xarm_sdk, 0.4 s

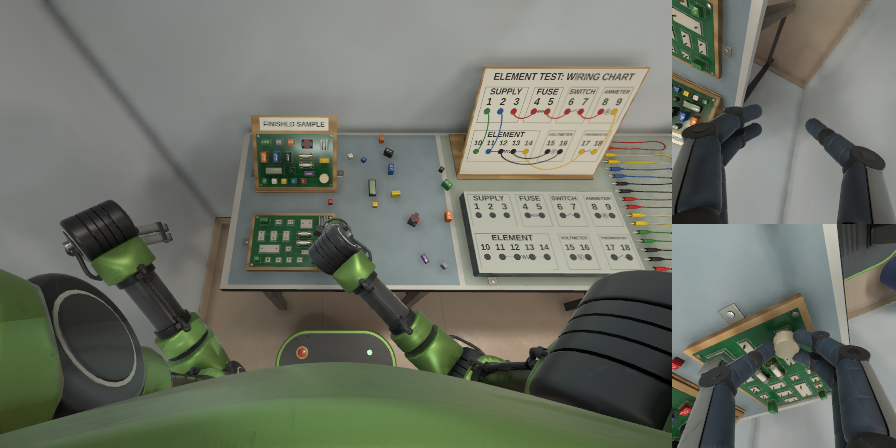R 374 34 9, 3 23 -97, -94 33 5, 17, tips 0 -17 144, 12 18 146, -12 16 146. L 355 419 144, 42 -3 -91, -33 93 -18, 48, tips 0 33 145, 12 -32 147, -12 -32 147. Base. Head 0 65. Camera 92 1 796, 42 0 -91, 0 -100 0
right.set_servo_cartesian([373.8, 33.9, 9.1, 177.0, 13.4, -110.0])
right.set_gripper_position(114)
right.move_thumb(0.0, -16.7, 144.2)
right.move_index(11.5, 18.2, 145.8)
right.move_middle(-11.5, 16.4, 145.9)
left.set_servo_cartesian([354.7, 419.0, 144.0, -168.9, 22.2, -156.2])
left.set_gripper_position(322)
left.move_thumb(0.0, 32.9, 145.2)
left.move_index(11.5, -32.0, 146.6)
left.move_middle(-11.5, -32.0, 146.6)
base.move(0.0, 0.0, 0.0)
head.move(-0.1, 65.0)

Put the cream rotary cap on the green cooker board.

right.set_servo_cartesian([374.9, 34.3, 3.2, 177.1, 13.5, -110.1])
right.set_gripper_position(12)
right.move_thumb(0.0, 1.1, 137.0)
right.move_index(11.5, 1.2, 139.3)
right.move_middle(-11.5, 0.2, 138.7)
left.set_servo_cartesian([354.6, 419.1, 144.1, -168.9, 22.2, -156.2])
left.move_thumb(0.0, 33.1, 145.2)
left.move_index(11.5, -32.3, 146.6)
left.move_middle(-11.5, -32.3, 146.6)
base.move(0.1, 0.0, 0.0)
